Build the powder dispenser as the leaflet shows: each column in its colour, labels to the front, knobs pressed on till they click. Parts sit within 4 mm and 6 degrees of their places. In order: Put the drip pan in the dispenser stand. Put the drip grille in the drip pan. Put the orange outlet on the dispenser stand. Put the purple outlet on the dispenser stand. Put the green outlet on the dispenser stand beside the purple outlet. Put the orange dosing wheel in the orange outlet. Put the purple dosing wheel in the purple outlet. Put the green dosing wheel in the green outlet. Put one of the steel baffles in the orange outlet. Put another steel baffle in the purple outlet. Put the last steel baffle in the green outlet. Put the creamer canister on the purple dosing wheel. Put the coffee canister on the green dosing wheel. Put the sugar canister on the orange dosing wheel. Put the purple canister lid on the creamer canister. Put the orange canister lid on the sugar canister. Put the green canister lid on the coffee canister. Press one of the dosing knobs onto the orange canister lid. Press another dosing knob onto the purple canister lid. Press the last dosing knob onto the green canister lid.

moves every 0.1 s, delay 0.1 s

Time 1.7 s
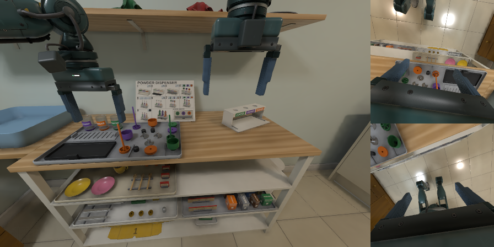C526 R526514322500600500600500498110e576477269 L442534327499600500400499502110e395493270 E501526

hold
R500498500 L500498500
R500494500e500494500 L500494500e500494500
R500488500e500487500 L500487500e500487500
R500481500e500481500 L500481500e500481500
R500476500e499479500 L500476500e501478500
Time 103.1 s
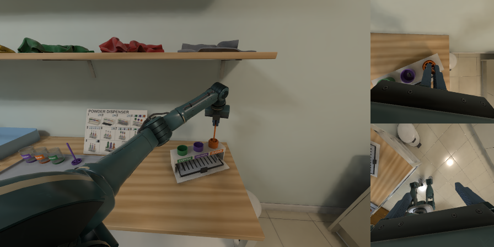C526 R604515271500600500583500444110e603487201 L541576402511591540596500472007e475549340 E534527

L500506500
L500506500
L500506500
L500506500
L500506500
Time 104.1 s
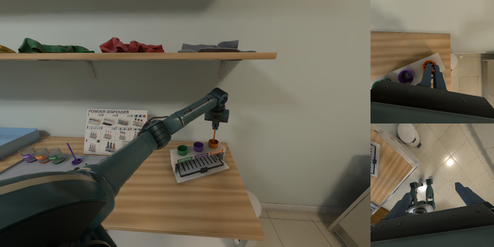C526 R604515271500600500583500444110e603487201 L541581402512591540596500472007e474552340 E534527

L500502500
L500500500500500500515
hold
hold
hold
L500497499
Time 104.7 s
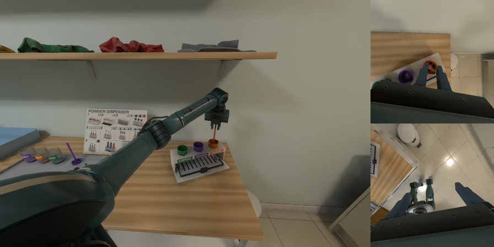C526 R604515271500600500583500444110e603487201 L541581401511591540596500472022e474552340 E534527

L498486494
L496474489e493489503
L495471487e493485504
L495477489e493490502
L486488494500497500500
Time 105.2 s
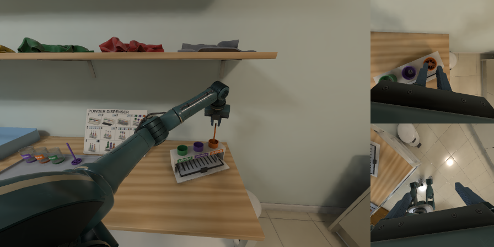C526 R604514271500600500583500444110e603487201 L540573398512591540596500472022e472548341 E534527

L473498498501493500500
L458505500502490499500
L448507501503488499512
L442507501503486500500
L441507500503485500500
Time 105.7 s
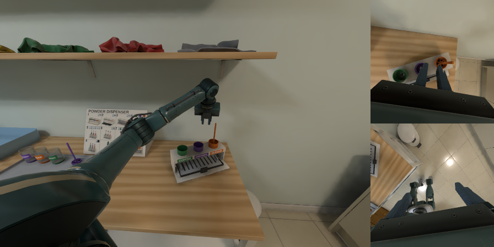C526 R604514271500600500583500444110e603487201 L523571396507589544599500485023e457552342 E534527

L441506500503485500500
L441507500503486500500
L440507500503486501500
L440507499504486501500
L440506499504485501500
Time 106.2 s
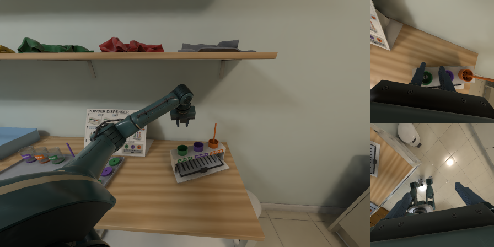C526 R604514271500600500583500444110e603487201 L492575396495586550599500511034e433556338 E534527

L440506500503485501500
L440507500503485501500
L440507499503486501500
L440507499503486502500
L440506499503486502500
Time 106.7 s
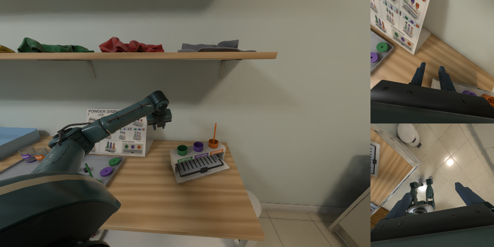C526 R604514271500600500583500444110e603487201 L461578396480583553593500536034e411554328 E534527

L441506499503485502500
L440506498503485502500
L440507498503486502500
L440507498503486502500
L441506498502488502500
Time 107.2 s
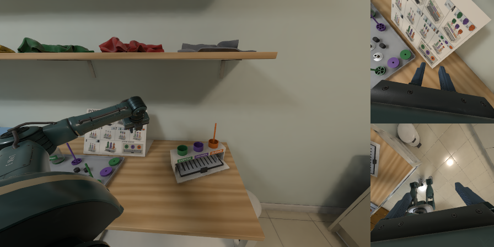C526 R604514271500600500583500444110e603487201 L429581395464579550581500559034e396545315 E534527

L441506499501492502500
L442506499501496501500
L442507499e487480475
L442507498e489483476
L442507499
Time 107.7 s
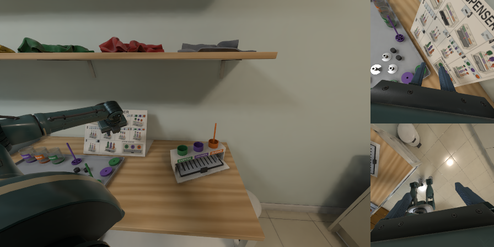C526 R604514271500600500583500444110e603487201 L399585394455576547572500569034e388534303 E534527

L443506499
L443507499
L443507499
L442506499
L442506499
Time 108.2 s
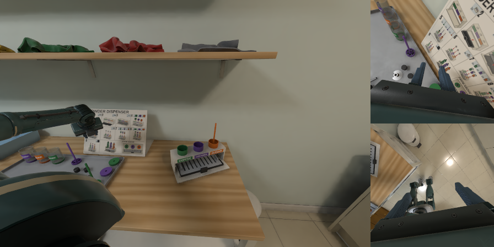C526 R604514271500600500583500444110e603487201 L368589394456577546573500569034e385529295 E534527

L443506499
L448507499
L454506499
L464504499
L475503500
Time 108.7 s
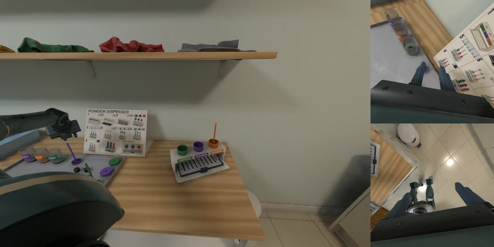C526 R604514271500600500583500444110e603487201 L340592393456577546573500569034e385532297 E534527

L487501500
hold
hold
hold
hold
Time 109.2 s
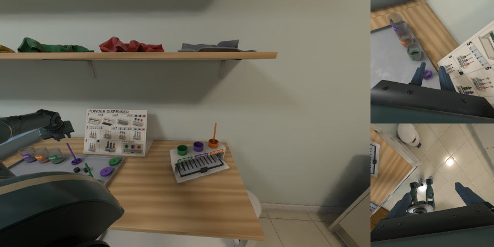C526 R604514271500600500583500444110e603487201 L333592393456577546573500569034e386534299 E534527

L500511500
L499522501
L500528501
L500527501501499500500
L500522500
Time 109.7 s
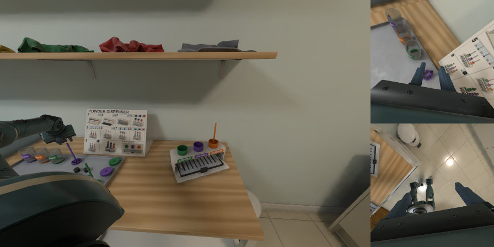C526 R604514271500600500583500444110e603487201 L333600393456577546573500569034e387536301 E534527

L500516500
L499509500
hold
hold
L500499500500500500473
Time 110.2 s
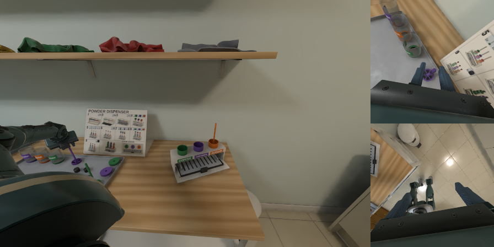C526 R604514271500600500583500444110e603487201 L333607393455576547572500569034e388539304 E534527

hold
hold
hold
hold
hold
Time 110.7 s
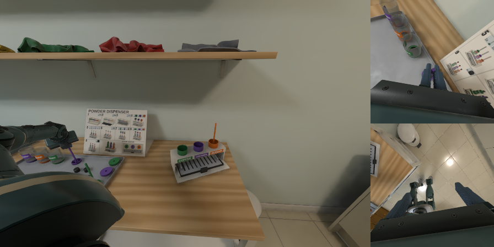C526 R604514271500600500583500444110e603487201 L333607393455576547572500569008e388539304 E534527

hold
L500495500500500500497
L500489500
L500482500
L501479500
L500483499
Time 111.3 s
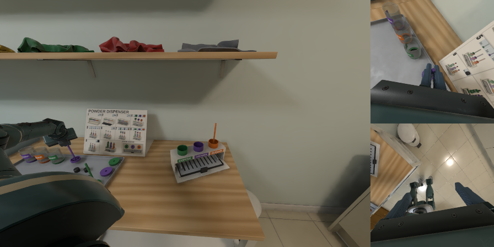C526 R604514271500600500583500444110e603487201 L333602393455576547572500569007e387537303 E534527

L500491500
L500497500
hold
hold
L515496503500504500500
L531491506500507500500
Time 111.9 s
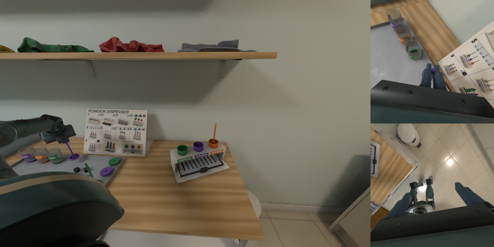C526 R604514271500600500583500444110e603487201 L333598393455576547572500569007e387536301 E534527

L545487509500510501500
L551485510500512501500e496491488
L555485510500513500500e496495490
L556484509500514499500
L556485508500514499500
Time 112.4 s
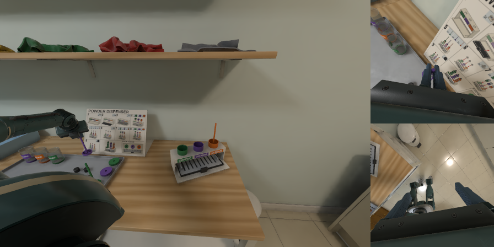C526 R604514271500600500583500444110e603487201 L355592398464576554583500555007e385531295 E534527

L557487508500514500500
L558489507500513500500
L558490506500513500500
L558491505499514500500
L558491505499514500500
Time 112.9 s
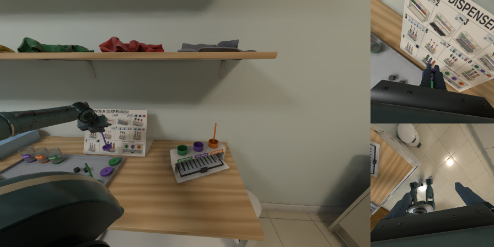C526 R604514271500600500583500444110e603487201 L385585401478576561594500534007e384529295 E534527

L558491504500514499500
L558491504500514499500
L558491503500514500500
L558491502500513500500
L558490500500513500500
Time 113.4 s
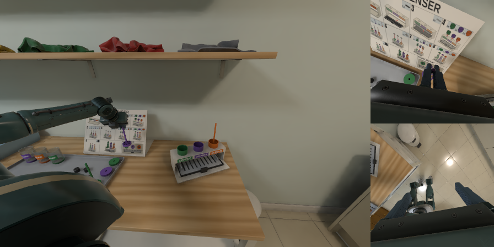C526 R604514271500600500583500444110e603487201 L416580403494577564600500509007e387533300 E534527

L558490500500514500500
L558490499500513500500
L558491498500510500500
L558491497500506499500
L557491497e526521531
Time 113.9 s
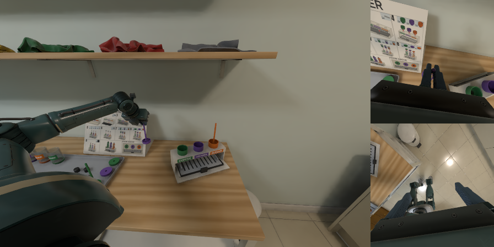C526 R604514271500600500583500444110e603487201 L446575403508577564599501487007e393542311 E534527

L556490497
L555490496
L554492495
L554493495
L555496494
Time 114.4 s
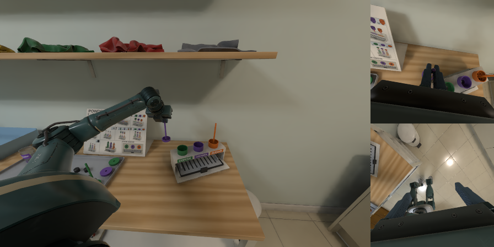C526 R604514271500600500583500444110e603487201 L475570401510576564599500485007e410552327 E534527

L555499493
L554500492
L551501492
L547504493
L541508493
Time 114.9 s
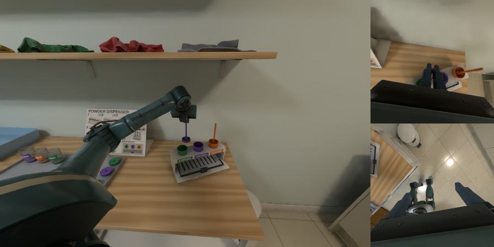C526 R604514271500600500583500444110e603487201 L503569397510576564599500485007e433556338 E534527

L532509494
L522507496
L511503498
hold
L500500500
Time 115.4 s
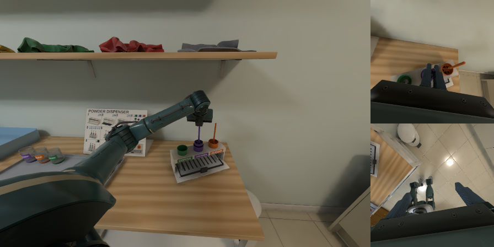C526 R604514271500600500583500444110e603487201 L518572395510576564599500485007e445558341 E534527

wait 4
L500501500
L500503500
L500504500
L500505500
L500506500
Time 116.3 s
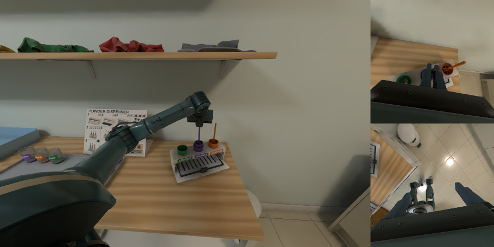C526 R604514271500600500583500444110e603487201 L518573395510576564599500485007e445558340 E534527

L500507500
L500506500
L500506500
L500506500499500501500
L500506500
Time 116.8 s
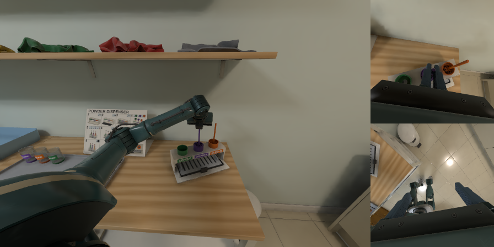C526 R604514271500600500583500444110e603487201 L518577395510576564599500485007e444559340 E534527

L500505500500500500500
L500506500
L499506500
L500506500
L500505500
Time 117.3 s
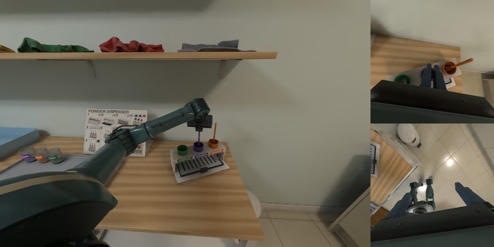C526 R604514271500600500583500444110e603487201 L518580395510577563599500485007e444561340 E534527

L500505500
hold
hold
L500503500
L500501500499500500515
L500500500
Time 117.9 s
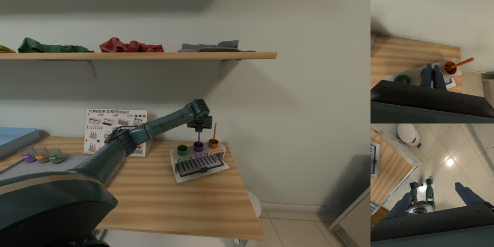C526 R604514271500600500583500444110e603487201 L518580395510576564599500485007e444561340 E534527

hold
hold
hold
L500500500
hold
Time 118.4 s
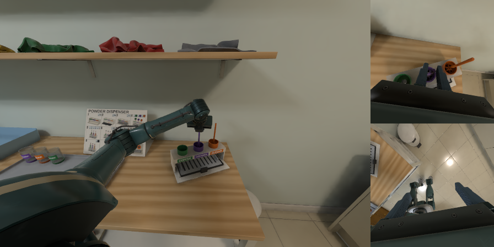C526 R604514271500600500583500444110e603487201 L518580395510577563599500485022e444561340 E534527

hold
L500498498
L498489490
L497478482
L496473478
L496477479
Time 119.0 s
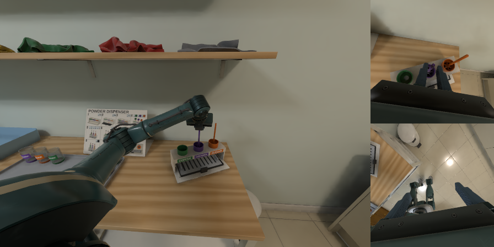C526 R604514271500600500583500444110e603487201 L517574390510577564599500485022e443559340 E534527

L492486485
L484495491
L471503492
L459508491500500500512
L451510489499498500500
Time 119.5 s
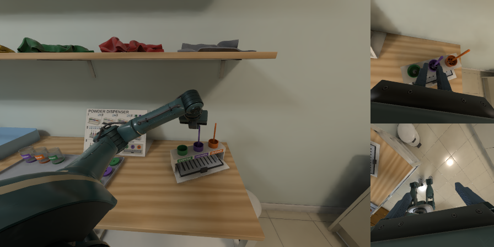C526 R604514271500600500583500444110e603487201 L508570383510577564599500485022e437557339 E534527

L447510488498494501500
L446510488496490501500
L445511488495488500500
L445511487495487500500
L444511487495486500500
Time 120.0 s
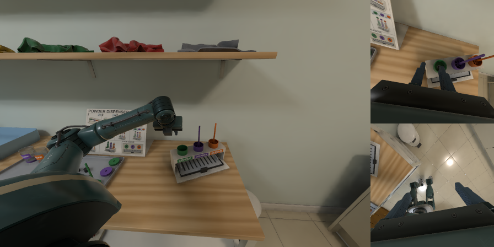C526 R604514271500600500583500444110e603487201 L480575377501580560600500499034e412555329 E534527

L445511487495486500500
L445511487495486500500
L445511487495487499500
L445511487496486499500
L445510486496486499500e478467458
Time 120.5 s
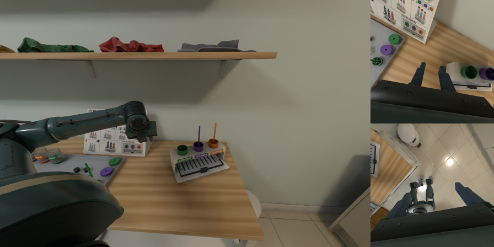C526 R604514271500600500583500444110e603487201 L451581370488585552597500524034e392541310 E534527

L445510486495486499500e482473459
L445510487495487498500
L446511487496487498500
L445511487496486498500
L446510487496487498500
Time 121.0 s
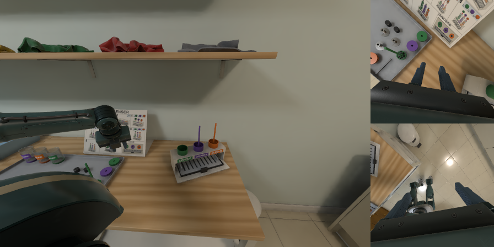C526 R604514271500600500583500444110e603487201 L423587363478589541588500547034e383526289 E534527

L446510487497490499500
L447510487498493499500e498490470
L451509488e499494474
L458508490e499496477
L468506493
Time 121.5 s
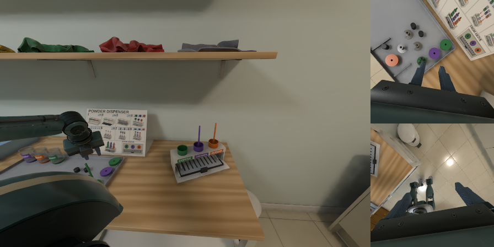C526 R604514271500600500583500444110e603487201 L396592356475591534581500558034e382519272 E534527

L478504495
L488502497500499500500
hold
hold
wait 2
L499511501
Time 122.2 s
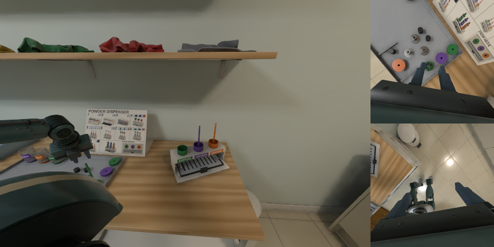C526 R604514271500600500583500444110e603487201 L388593354475591534581500559034e382518267 E534527

L498521501
L498528501
L499527500
L500522500
L501516500
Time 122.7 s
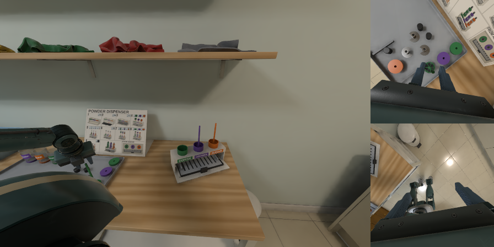C526 R604514271500600500583500444110e603487201 L387603354475591534581500559034e381519271 E534527

L500508500
L500503500
hold
L500500500500500501472
hold
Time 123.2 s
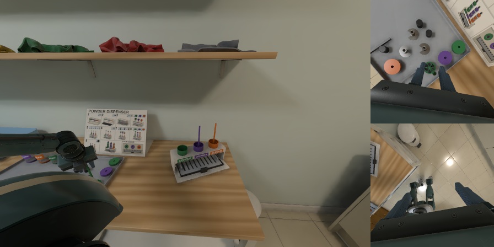C526 R604514271500600500583500444110e603487201 L387608354475591534581500559034e381520273 E534527

hold
hold
hold
hold
L500499500
L500494500
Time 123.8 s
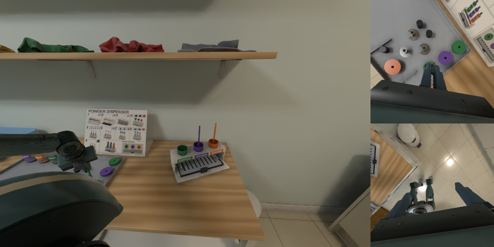C526 R604514271500600500583500444110e603487201 L387608354475590534581501559007e381520273 E534527

L500489500e499500493
L500482500
L501479500
L500483500
L500491500
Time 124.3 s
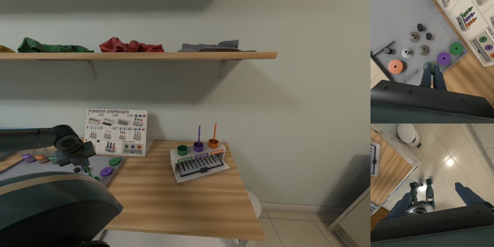C526 R604514271500600500583500444110e603487201 L387601354474590534581500559007e381519270 E534527

hold
hold
hold
L511495507500504500500
L524491516500508499500
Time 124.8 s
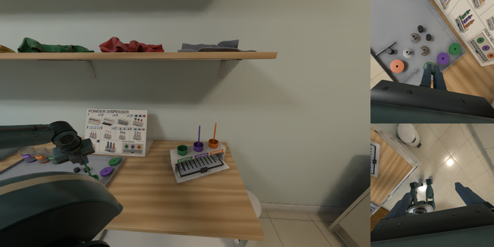C526 R604514271500600500583500444110e603487201 L387599354475590534581501559007e381519269 E534527

L536488522500511500500
L543486525500513500500e500511524
L547484526500514500500e501514528
L547483525500515500500e502515529
L548483524500515500500
